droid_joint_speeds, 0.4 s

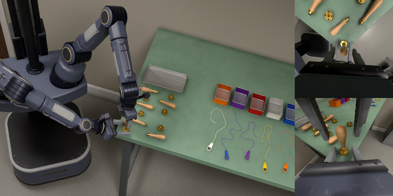R joints -30 73 14 75 69 23 58, 441 338 18, -1 88 -47, 100 1 0, 50. L joints 20 19 9 98 -26 62 -86, 441 343 85, 0 0 -100, 100 6 0, 55. Torso joints 436. Camera 1443 -24 1693, -55 25 -80, 30 95 9

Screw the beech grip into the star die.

[0.09, -0.25, 0.00, 0.24, -0.02, 0.04, 0.01, 0.55, -0.04, -0.15, 0.03, -0.05, 0.03, 0.15, -0.01, 0.50, 0.000]
